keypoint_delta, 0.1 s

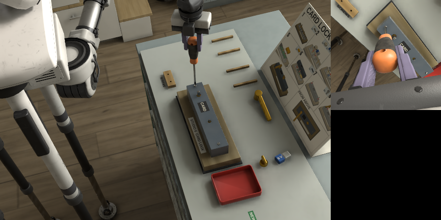R 0 884 983, 0 100 0, 97 0 -26, 31. Base. Camera 2013, -7 77 64, 100 10 0

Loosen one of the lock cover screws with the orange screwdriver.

R502500499517500518479501484 B500500500
